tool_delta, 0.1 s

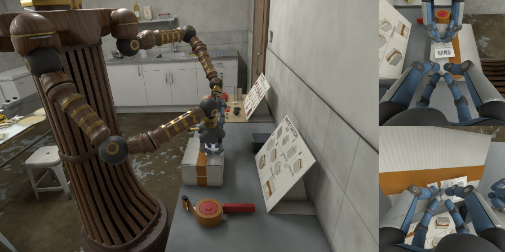R 72 634 1041, 6 93 37, 80 -26 53, 29, tips 0 -24 179, 25 0 179, 0 24 179, -25 0 179. L 99 596 1200, -11 65 -75, -77 -54 -35, 19, tips 0 19 179, 19 0 179, -1 -19 179, -20 0 179. Base. Camera 1544, -3 43 90, 100 7 0

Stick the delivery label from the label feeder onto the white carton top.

R500500501500500500511t500489504i500500500m500500500r496499501 L500499483502498500514t500509500i509500500m501491500r491500500 B500500500
